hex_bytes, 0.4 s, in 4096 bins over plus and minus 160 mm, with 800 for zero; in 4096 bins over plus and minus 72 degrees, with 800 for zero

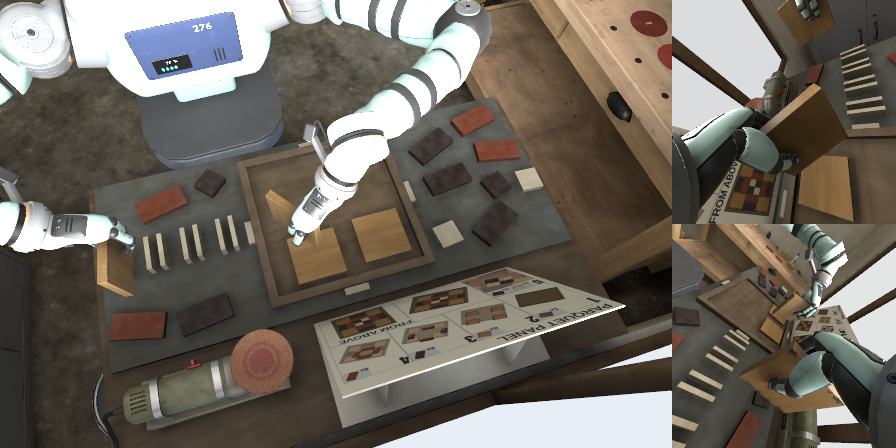R -321 639 248, 5 100 2, 99 -6 10, 9, tips 13 27 105, 20 48 106, 5 50 105. L -32 681 300, -8 99 12, 55 -5 83, 9, tips 13 -28 104, 20 -49 105, 5 -50 105. Base. Camera 861, 3 91 41, 100 -3 0

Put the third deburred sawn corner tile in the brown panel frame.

4F4C4B83586F7E3A18FFF800800800800800800800800800971BE8A2583B783B07FFF800800800800800800800800800800800800
